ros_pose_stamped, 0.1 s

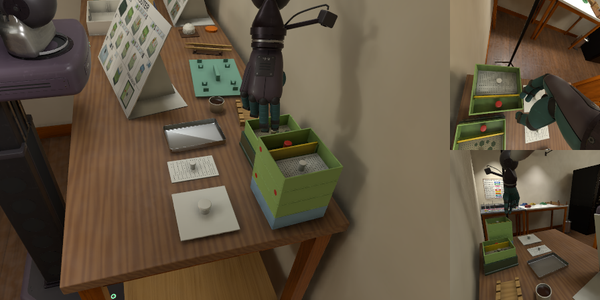R 516 -327 221, 22 13 -97, -46 -86 -22, 28, tips 15 26 124, 23 68 125, 6 69 125, -10 40 66, -21 39 59. Base. Camera 247 -830 625, 24 70 -67, 96 -27 6
pose: {position: {x: 0.5157, y: -0.3265, z: 0.2210}, orientation: {x: -0.960, y: 0.247, z: -0.093, w: 0.091}}
gripper: {position: 0.0279}
thumb: {thumb_x: 0.0149, thumb_y: 0.0255, thumb_z: 0.1243}
index: {index_x: 0.0235, index_y: 0.0682, index_z: 0.1252}
middle: {middle_x: 0.0060, middle_y: 0.0687, middle_z: 0.1248}
ring: {ring_x: -0.0097, ring_y: 0.0400, ring_z: 0.0660}
little: {little_x: -0.0211, little_y: 0.0389, little_z: 0.0594}
base: {forward: 0.0000, left: 0.0000, turn_left: 0.000}

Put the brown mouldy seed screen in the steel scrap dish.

pose: {position: {x: 0.5226, y: -0.3096, z: 0.2197}, orientation: {x: -0.984, y: 0.134, z: -0.087, w: 0.083}}
thumb: {thumb_x: 0.0149, thumb_y: 0.0251, thumb_z: 0.1242}
index: {index_x: 0.0230, index_y: 0.0681, index_z: 0.1247}
middle: {middle_x: 0.0060, middle_y: 0.0688, middle_z: 0.1248}
ring: {ring_x: -0.0097, ring_y: 0.0400, ring_z: 0.0659}
little: {little_x: -0.0209, little_y: 0.0395, little_z: 0.0587}
